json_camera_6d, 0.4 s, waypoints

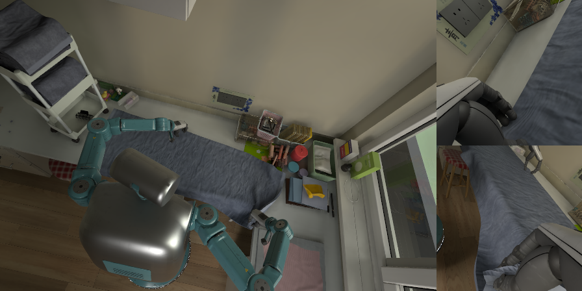R 168 394 1113, -25 57 78, -46 -78 42, 0, tips 16 35 125, 21 51 126, 5 47 126. L -226 -76 1315, -10 42 90, -72 60 -36, 31, tips 15 -24 124, 21 -69 125, 4 -70 125. Camera 1928, 15 -46 -88
{"right": {"position": [0.168, 0.394, 1.113], "rotation": [-0.849, 0.258, -0.461, -0.463, -0.783, 0.416], "gripper": 0.000, "thumb": [0.016, 0.035, 0.125], "index": [0.021, 0.051, 0.126], "middle": [0.005, 0.047, 0.126]}, "left": {"position": [-0.226, -0.076, 1.315], "rotation": [0.689, 0.682, -0.243, -0.718, 0.598, -0.357], "gripper": 0.031, "thumb": [0.015, -0.024, 0.124], "index": [0.021, -0.069, 0.125], "middle": [0.004, -0.070, 0.125]}}

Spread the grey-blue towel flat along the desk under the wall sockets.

{"right": {"position": [0.180, 0.401, 1.094], "rotation": [-0.655, 0.407, -0.636, -0.685, -0.676, 0.273], "gripper": 0.000, "thumb": [0.019, 0.067, 0.111], "index": [0.019, 0.029, 0.115], "middle": [0.005, 0.038, 0.119]}, "left": {"position": [-0.227, -0.075, 1.318], "rotation": [0.693, 0.679, -0.241, -0.715, 0.602, -0.356], "gripper": 0.031, "thumb": [0.015, -0.023, 0.124], "index": [0.020, -0.069, 0.125], "middle": [0.004, -0.070, 0.125]}}
